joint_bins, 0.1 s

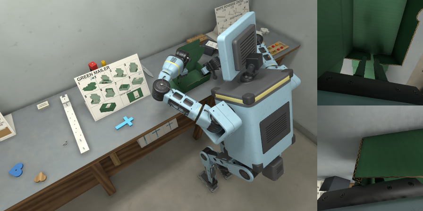R joints 134 30 -105 119 -118 85 -91, 528 -123 25, 53 -13 -84, -2 99 -16, 19. L joints 131 29 -91 95 -83 92 -29, 533 116 74, 3 0 -100, -99 10 -3, 23. Torso joints 331. Base. Camera -228 815 1053, 51 -35 -78, -57 -82 0

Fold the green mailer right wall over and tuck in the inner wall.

125 128 126 126 124 126 128 47 128 128 128 127 128 128 127 60 128 128 128 128
